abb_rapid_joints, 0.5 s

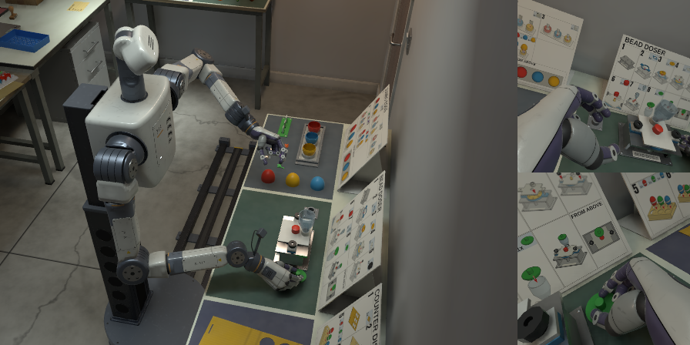R joints 2 12 -19 96 -16 -36 98, 594 -139 24, 57 57 -59, 71 -70 1, 9, tips 16 30 124, 15 64 126, 6 43 75, -10 41 66, -22 39 60. L joints -5 76 -23 137 13 -31 121, 448 199 211, 29 -76 -59, -93 -36 0, 41, tips 15 -19 124, 24 -74 126, 7 -75 125, -10 -40 66, -21 -39 60. Torso joints 759. Base. Camera 667 -1271 1405, -14 75 -64, 98 19 2
T_ROB_R: MoveAbsJ [1.9,12.2,-19.5,95.8,-15.8,-35.9,98.0], vmax, fine, tool0;
T_ROB_R: g_MoveTo 8.8;
T_ROB_R: Set_thumb [15.5,29.7,124.2];
T_ROB_R: Set_index [15.4,63.7,125.6];
T_ROB_R: Set_middle [6.1,43.4,74.8];
T_ROB_R: Set_ring [-9.9,40.7,66.3];
T_ROB_R: Set_little [-21.5,39.3,60.0];
T_ROB_L: MoveAbsJ [-4.8,75.8,-23.4,136.8,12.8,-31.2,121.4], vmax, fine, tool0;
T_ROB_L: g_MoveTo 40.9;
T_ROB_L: Set_thumb [14.9,-18.8,124.4];
T_ROB_L: Set_index [23.7,-74.4,125.7];
T_ROB_L: Set_middle [6.5,-75.0,125.3];
T_ROB_L: Set_ring [-9.5,-40.5,66.3];
T_ROB_L: Set_little [-21.2,-38.9,59.7];
Set_torso [759.2];
Set_base [0.0,0.0,0.0];

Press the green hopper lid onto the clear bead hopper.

T_ROB_R: g_MoveTo 0.0;
T_ROB_R: Set_thumb [15.4,35.1,124.3];
T_ROB_R: Set_index [16.0,56.5,125.0];
T_ROB_R: Set_middle [6.0,43.3,74.5];
T_ROB_R: Set_ring [-9.9,40.7,66.4];
T_ROB_R: Set_little [-21.3,39.3,60.0];
T_ROB_L: MoveAbsJ [-4.7,75.8,-23.5,136.8,12.8,-31.3,121.4], vmax, fine, tool0;
T_ROB_L: g_MoveTo 40.5;
T_ROB_L: Set_thumb [15.0,-19.2,124.6];
T_ROB_L: Set_middle [6.5,-75.0,124.8];
T_ROB_L: Set_ring [-9.6,-40.8,66.3];
T_ROB_L: Set_little [-21.4,-38.9,59.3];
Set_base [0.0,0.1,0.0];
